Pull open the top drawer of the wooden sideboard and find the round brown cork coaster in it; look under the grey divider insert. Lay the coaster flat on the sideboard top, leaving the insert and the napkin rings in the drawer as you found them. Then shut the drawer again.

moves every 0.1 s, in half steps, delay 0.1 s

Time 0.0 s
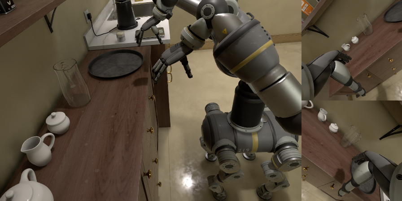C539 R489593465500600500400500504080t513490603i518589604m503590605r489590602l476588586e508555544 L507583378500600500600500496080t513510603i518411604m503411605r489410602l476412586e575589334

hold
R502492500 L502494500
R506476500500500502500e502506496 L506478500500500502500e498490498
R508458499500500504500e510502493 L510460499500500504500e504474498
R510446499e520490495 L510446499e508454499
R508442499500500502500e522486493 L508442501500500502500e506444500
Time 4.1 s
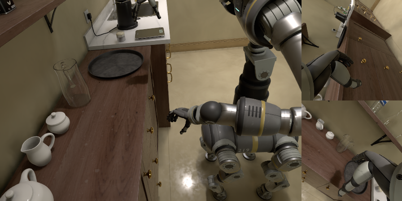C539 R489566465500600500400500504080t513490603i518589604m503590605r489590602l476588586e522550539 L511653393456590501533518407050t513492605i518430605m504429605r490429602l477427591e609606346

L484582557487530519500
L475570572485526521500
L467558582484522525500e468566556
L466550586484520525500e468564560
L466542586485518523500e466556558
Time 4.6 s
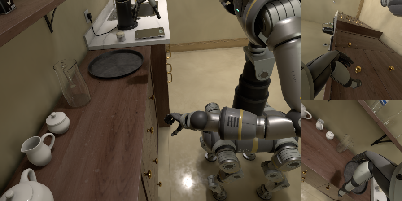C539 R489565465500600500400500504080t513490603i518589604m503590605r489590602l476588586e522550539 L504672411440580503507509401050t513492605i518430605m504429605r490429602l477427591e602621357

L469534574487514521500e469544552
L476524556491510515500e477530540
L486514535493506511500e486518525
L493506516496504504500e493508512
hold
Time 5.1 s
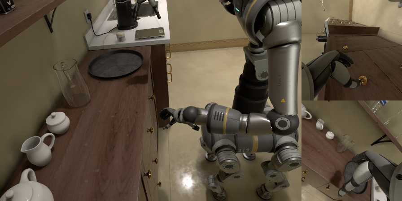C539 R489566465500600500400500504080t513490603i518589604m503590605r489590602l476588586e522550539 L498679426429571503496500400050t513492605i518430605m504429605r490429602l477427591e595631369

hold
hold
L484510499
L466520498
L452528497
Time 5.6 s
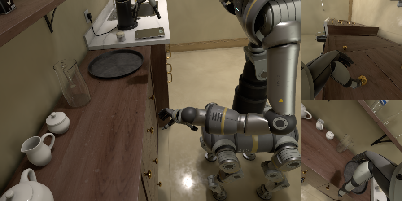C539 R489565465500600500400500504080t513490603i518589604m503590605r489590602l476588586e522550539 L495681426429571503496500400050t513492605i518430605m504429605r490429602l477427591e593632370

L446532498
L450530497
L460530499
L470526500
L478520501
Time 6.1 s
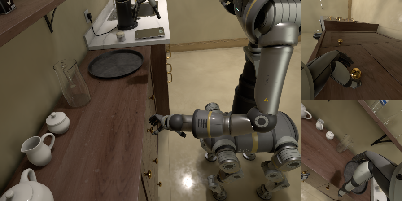C539 R489566465500600500400500504080t513490603i518589604m503590605r489590602l476588586e522550539 L483689425430571503495500400050t513492605i518430605m504429605r490429602l477427591e582634376

L488512501
L496504500
L498500498500498502500
Lt500499500i500502500m500502500r500502500l500503500
Lt500495500i500505500m500505500r500506500l500507500
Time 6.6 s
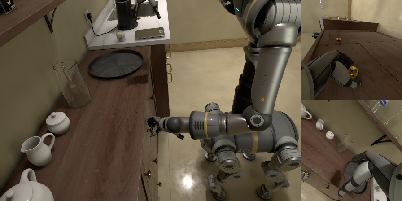C539 R489565465500600500400500504080t513490603i518589604m503590605r489590602l476588586e522550539 L481691426429570503496500400050t513492605i518430605m504429605r490428602l477427591e579635378

Lt500492500i500508500m500509500r500509500l500510500
Lt500489500i500510500m500511500r499511500l499511500
Lt500489500i500511500m500511500r499512500l499506500
Lt500490500i500505500m500505500r499507500l499506500
Lt500502500i500506500m500505500r500505500l499505500
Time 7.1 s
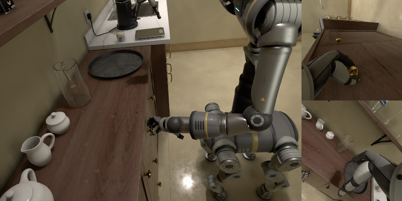C539 R489565465500600500400500504080t513490603i518589604m503590605r489590602l476588586e522550539 L481691426429570503496500400028t513483605i518442606m503442606r490441602l478439591e579635378

Lt501483495i500508497m500505498r500505500l499507500
Lt503466486i499518494m500509496l499504501
Lt505457478i499521491m500511495r500503500
Lt505459479
Lt505459479i499524490m501512495r500503500l498503500
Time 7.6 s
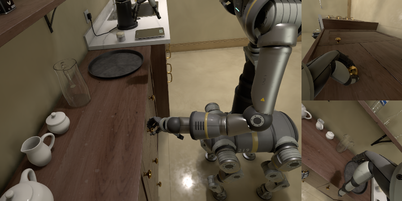C539 R489566465500600500400500504080t513490603i518589604m503590605r489590602l476588586e522550539 L481691425429570503496500400023t513479604i518443605m502444605r490445602l479444592e579635378

Lt504463482i499524491
L498496504502500498500t504467485i500521493m502510496l497503500
Lt504470488i502519494m502509497l497501500
Lt503474491i502516496m501507498r499500501
L502496504t502479493i500513496m501506498l496500500
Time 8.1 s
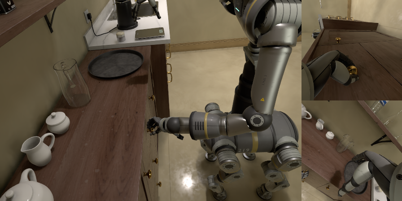C539 R489565465500600500400500504080t513490603i518589604m503590605r489590602l476588586e522550539 L481691425429571503496500400022t513479604i518443605m503445605r490448602l479447592e579635378

L516496505t502482495i499511497m501505498
L534498504t502485496i499510497m501505498
L560498502t502486497i499509498m501505498
L584498501i499511497r500499500
L600498499t502484495i499510497r500502499l500501500
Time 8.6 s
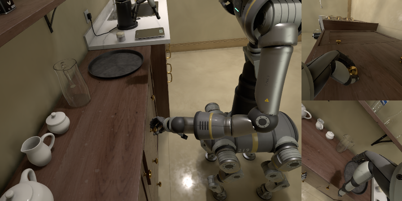C539 R489566465500600500400500504080t513490603i518589604m503590605r489590602l476588586e522550539 L487691425429570502497500400024t512480605i518442606m502443606r489448603l477447592e583635376

L606498501e586488470
L610498501
L612498501t502483495i500512497m501507497
L614498499t502479494i500513496
L614498501t502478493i499514496m501508497
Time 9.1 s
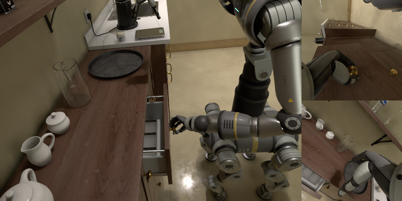C539 R489566465500600500400500504080t513490603i518589604m503590605r489590602l476588586e521550539 L511691424429570502497500400024t512479604i518442606m502443606r489450602l477448592e603631369

L614498501t502477493i499516496m501510497r500501500l500501500e581462477
L614498501t502478493r500502500l500502500
L614498501t502480494i499515496m502509497
L614498499t502482495i499513496m502508497
L610498499t501486496i498511497m502507497
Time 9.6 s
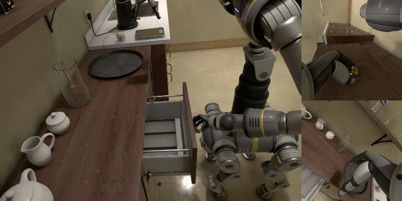C539 R489566465500600500400500504080t513490603i518589604m503590605r489590602l476588586e521550539 L538691423429570502497500400023t512479604i519443606m502444607r489451602l477450592e621621362

L604498499t501488497i499509497m501506497
L590498500t501490498i499508498
L578498499t501491498m501506498
L562498500t501489498
L548498501i499510498
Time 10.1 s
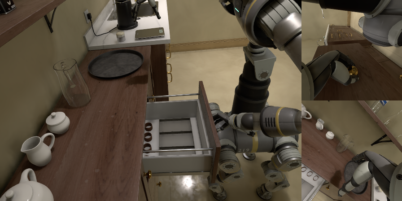C539 R489566465500600500400500504080t513490603i518589604m503590605r489590602l476588586e521550539 L558691422429570503497500400024t512480605i519442606m502443607r489452602l477450592e624608352

L532498502m501506497
Li499509497
Lt501491498i499508498
Lt501492498
Li499507498m501506498
Lt501498500i499498499m501502498r500499500
Lt500515502i500481499m500490500r500489502l499496501
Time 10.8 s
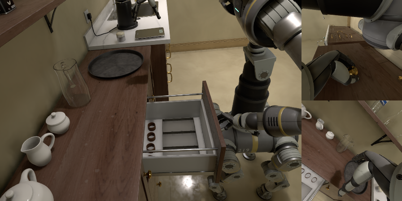C539 R489566465500600500400500504080t513490603i518589604m503590605r489590602l476588586e521550539 L561691422429570503497500400025t512480605i518442606m502443606r489452602l477450592e623606351

Lt500538495i501458491m499464495r499469501l496482501
Lt500546487i500457488m499453487r500450492l495462493
Lt499536485i499466484m501462487r501453487l496454482
Lt500520486m502480490r501469487l500463479
Lm502492494l500481484
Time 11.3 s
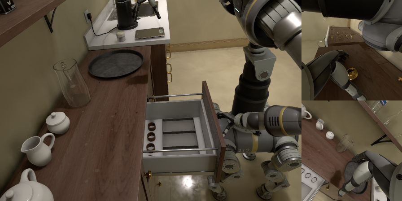C539 R489566465500600500400500504080t513490603i518589604m503590605r489590602l476588586e521550539 L563691422429571503496501400080t512526595i518395593m502396596r489401595l472408583e623605350

Li500497498m501494496r500492494l502493492
L500498502t500499501i500501501m500501501r500500501l502500500
L500494506504504494500t500496504i500504504m500503503r500501501l502500500
L501488514507508488500t500493505i500504503m500503501
L497480522513512483500t500500501i501500500m500500501r500501501
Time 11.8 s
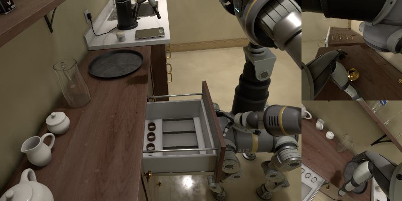C539 R489565465500600500400500504080t513490603i518589604m503590605r489590602l476588586e521550539 L563690423432573506494502400080t512528592i517393592m503394594r489393591l475398574e623605350

L498474530517516479500t500500501i500502502m500500501
L500476526515516477500t500494504i500505503m500503502
L502478524513514479500t500501499i500500501m500501501
L501478522511512483500t500501499i500500501
L499476518511512483500i500499499
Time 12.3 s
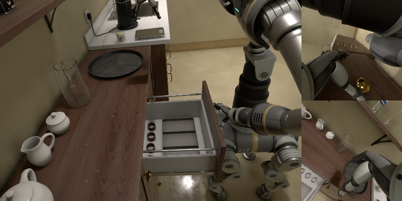C539 R489565465500600500400500504080t513490603i518589604m503590605r489590602l476588586e521550539 L564684430447582523483516403080t512525595i518395594m503395595r489394592l475398574e604601343

L501474516513512483500
L501472514511512483500
L503468516511512483500e436472498
L505464514511512483500e442468500
L505460510513510481500e440464500
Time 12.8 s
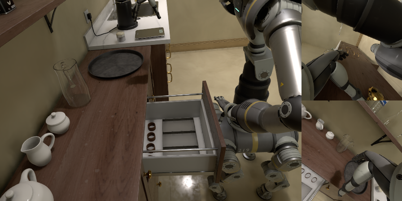C539 R489565465500600500400500504080t513490603i518589604m503590605r489590602l476588586e521550539 L565677434462586536477528407080t512527593i518395594m503394595r489394592l475398574e583594340

L505458510513510481500e442462502
L505448508513512481500e448454501
L506436506513514479500e456446499
L502430502513514477500e464442498
L488424499513512477500e482442495
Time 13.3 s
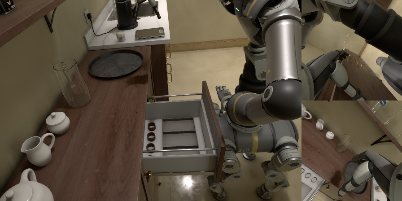C539 R489566465500600500400500504080t513490603i518589604m503590605r489590602l476588586e522550539 L567663437482585549473543414080t512527593i518395594m503394595r489394592l475398574e569582340

L476420496513508477500e507450489
L449434491507496482500e523464486
L419456485499486486500e521480491
L399478483493478492500e516492493
L395492481490472497500e508502497
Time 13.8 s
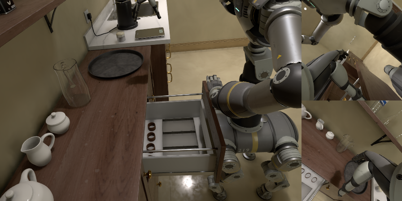C539 R489565465500600500400500504080t513490603i518589604m503590605r489590602l476588586e522550539 L553646435494584553482552416080t512527593i518395594m503394595r489394592l475398574e570571338

L395498481490470501500e500506500
L393502481488470501500
L395512481486474501500
L399524481482478499500
L421548483474488494500
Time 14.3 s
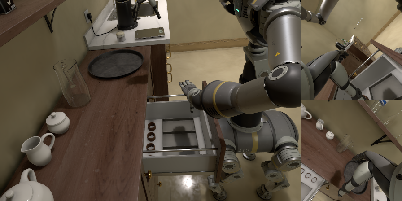C539 R489565465500600500400500504080t513490603i518589604m503590605r489590602l476588586e521550539 L525648429482590540505541409080t512527593i518395594m503394595r489394592l475398574e567571339

L443570486467498490500
L467582490467508488500
L488586493469514486500
L500582494471516486500
L502576494473516488500
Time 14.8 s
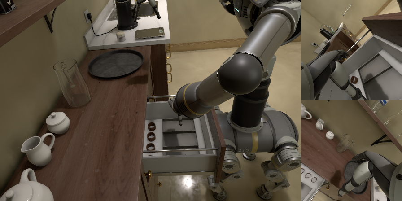C539 R489566465500600500400500504080t513490603i518589604m503590605r489590602l476588586e521550539 L515668425493599514504514401080t512527593i518395594m503394595r489394592l475398574e545569351

L502560496479512491500
L502540498486508493500
L502520500492504497500
L500508500
hold
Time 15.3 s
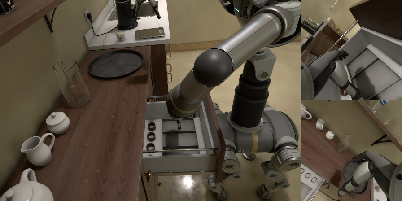C539 R489565465500600500400500504080t513490603i518589604m503590605r489590602l476588586e521550539 L515680424500600500496500400080t512527593i518395594m503394595r489394592l475398574e532571364

hold
hold
Le506502496
Le511508489
Le515514485
Le517516483
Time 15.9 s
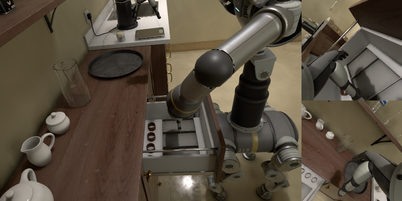C539 R489565465500600500400500504080t513490603i518589604m503590605r489590602l476588586e522550539 L515680424500600500496500400080t512527593i518395594m503394595r489394592l475398574e533572363

Le519518483
Le521520483
Le523522480
Le525526480
L500500500e529528480
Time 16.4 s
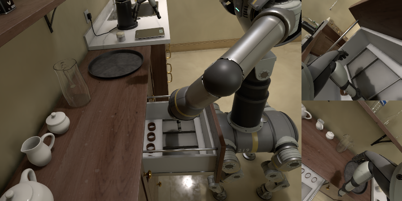C539 R489565465500600500400500504080t513490603i518589604m503590605r489590602l476588586e522550539 L515680424500600500496500400080t512527593i518395594m503394595r489394592l475398574e538577359

Le531530482
Le531532484
Le533536484
Le533538486
Le533538490
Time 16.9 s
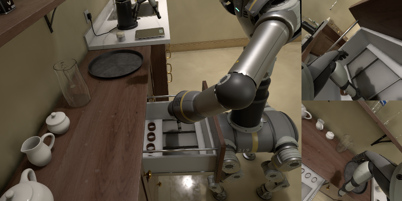C539 R489566465500600500400500504080t513490603i518589604m503590605r489590602l476588586e522550539 L515680424500600500496500400080t512527593i518395594m503394595r489394592l475398574e546585354

Le534536492
Le534538494
Le534540496
Le534540498
Le534540502
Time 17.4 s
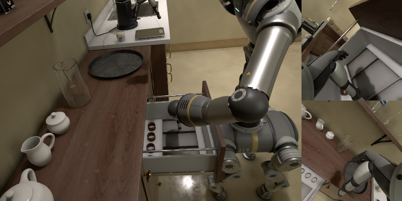C539 R489566465500600500400500504080t513490603i518589604m503590605r489590602l476588586e521550539 L515680424500600500496500400080t512527593i518395594m503394595r489394592l475398574e555595352

Le534540504
Le535542508
Le533542510
hold
L500500500e508512503
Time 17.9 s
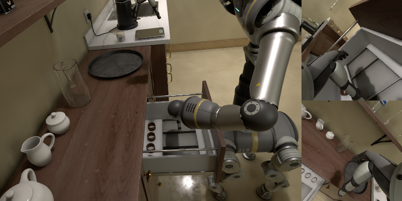C539 R489566465500600500400500504080t513490603i518589604m503590605r489590602l476588586e522550539 L515680424500600500496500400080t512527593i518395594m503394595r489394592l475398574e564606353

hold
hold
hold
L500520500
L500542498
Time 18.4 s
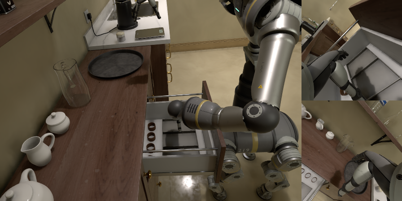C539 R489565465500600500400500504080t513490603i518589604m503590605r489590602l476588586e522550539 L515680424500600500496500400080t512527593i518395594m503394595r489394592l475398574e565607353

L500564498
L500574500
L502582500498500500500
L500580498
L500568498
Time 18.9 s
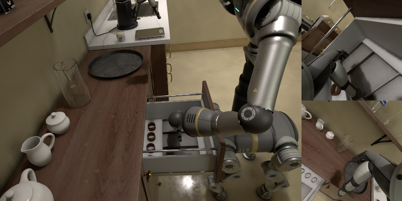C539 R489566465500600500400500504080t513490603i518589604m503590605r489590602l476588586e522550539 L515696424500600500496500400080t512527593i518395594m503394595r489394592l475398574e565615360

L500552500500500500500
L500540500
L500532500
L500518500
hold
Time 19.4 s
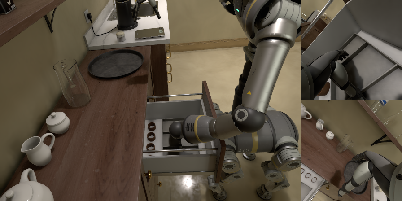C539 R489565465500600500400500504080t513490603i518589604m503590605r489590602l476588586e522550539 L515710424500600500496500400080t512527593i518395594m503394595r489394592l475398574e565622367

hold
Lt500499501m500502501r500503502l501502502
Lt500495503i500503503m500506504r500506504l501505505
Lt500492505i500506505m500509506r500509506l501508507
Lt500489507i500510507m500511507r500511507l501509508
Lt500495504i500511507m500511506r500511506l500509507
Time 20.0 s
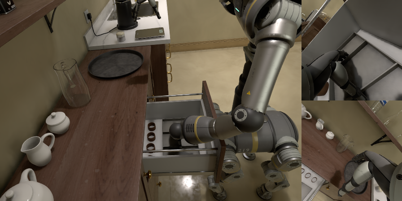C539 R489566465500600500400500504080t513490603i518589604m503590605r489590602l476588586e522550539 L515711424500600500496500400080t512522596i518399597m503401600r489400597l476404579e565622367

Lt500505497i500507505m500505503r500505503l500505504
Lt500490504i500507503m500503500r500502501l500502501
Lt501477507i500511502m500503499r500502501
Lt500482507i500506501m500500498r500503501
Li500506502m500504501l500502502
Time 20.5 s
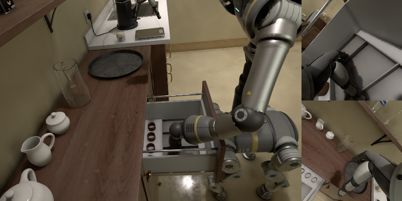C539 R489566465500600500400500504080t513490603i518589604m503590605r489590602l476588586e522550539 L515710424500600500496500400080t513519599i518405600m503406602r489406600l477410584e565622367

Lt500487504i500507503m500506502r500506502
Lt500487504i500509504m500507503
Lt499487504i500510504r500507502
L500500500t498486504i500511504m500507502
L502484500t498484504
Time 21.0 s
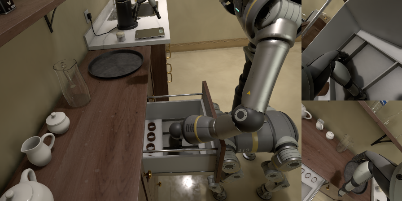C539 R489566465500600500400500504080t513490603i518589604m503590605r489590602l476588586e522550539 L515710424500600500496500400080t514517600i518404600m503406603r489406600l477412586e565622367

L502462500
L500432500t497482504i500512504m501508501r501507502
L500410500t497481504
L500398500
L502394500t496479504i500514504m501509501r501508502
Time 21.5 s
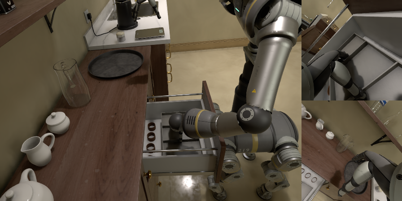C539 R489565465500600500400500504080t513490603i518589604m503590605r489590602l476588586e522550539 L515695424500600500496500400080t514516600i518404600m503406603r489406600l477412586e565615360

L504394500t496478505m500510502r501509503
L504392500
L502394500t496476505i499515505
L502392500t497474505r501510503
L502392500t497472505
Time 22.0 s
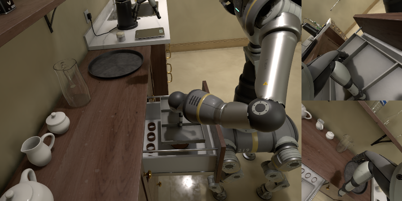C539 R489565465500600500400500504080t513490603i518589604m503590605r489590602l476588586e522550539 L516666424500600499496499400080t513517600i518405601m503406603r490406600l477412586e566602350

L502392500
L496396502t497470505i500517505m501511502r501511503
L484402505
L453428513t497469505i500519505m501512502r501513503
L421458523t498467505m501513502
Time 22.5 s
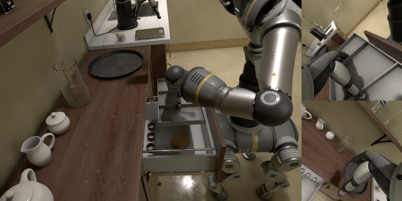C539 R489565465500600500400500504080t513490603i518589604m503590605r489590602l476588586e522550539 L514639424500600499496499400080t513516601i518405601m503406603r490406600l477412586e565592345

L404486528e425522553
L398498529t498464505i499519505e424520559
L398504529e426516565
L398504531t498462504i499521505m500514501r500513503
L398504529
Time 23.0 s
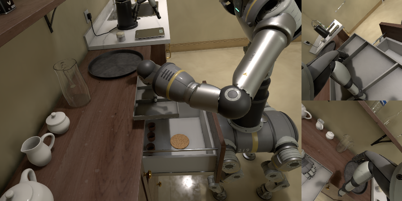C539 R489565465500600500400500504080t513490603i518589604m503590605r489590602l476588586e521550539 L488637432501600500496500400080t513517600i518405601m504406603r490407601l477412586e547597359

L398504529
L398504529t498461504i500521505r501514504
L400506529
L410514526t496463504m501514502
L425522521t496464504i500521505r501516504
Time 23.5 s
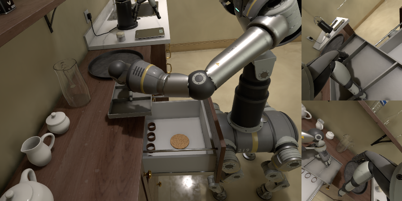C539 R489566465500600500400500504080t513490603i518589604m503590605r489590602l476588586e522550539 L461639440501600500496500400080t513516601i517405600m503406603r489406601l476412586e528596381

L457532511
L482538503t495466504i500520505
L496538498i500519505m501513502
L500532500t496473505i500514504m501510501r501511503
L500520500t498492503i500505502m500503501r500504501
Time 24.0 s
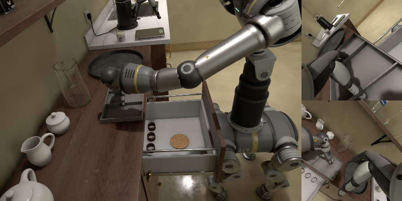C539 R489566465500600500400500504080t513490603i518589604m503590605r489590602l476588586e522550539 L453648442500600500496500400080t513516601i517405600m503406603r489406601l476412586e522595396

L500508500t500500499i499500500m500499500r500499500
Lt500499500i500499500l500499499
Lt500499500i500499499m500499499r500499499
Lm500499499r500499499l500498499
Lt499502498i500498498m500497497r500497498l500496498
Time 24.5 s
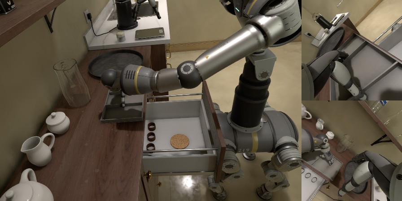C539 R489566465500600500400500504080t513490603i518589604m503590605r489590602l476588586e522550539 L453649442500600500496500400080t514519599i517402599m503404602r489405600l477412585e522595397

Lt499506496i500493495m500493495r500492495l500492494
Lt500507494i500491493r500492494l500492493
Lt498505495i500494496r500495496
Lt500500499i500499500l499495495
Li500502502l499497497
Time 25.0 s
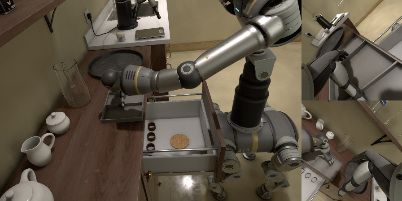C539 R489566465500600500400500504080t513490603i518589604m503590605r489590602l476588586e522550539 L453649442500600500496500400080t512526593i517394593m503397597r489397594l477404580e522596397

Li500503503l499497497
Lt500499501l499497497
hold
L500496500t500502499i500499499m500498499r500498498
L500480500l499497497
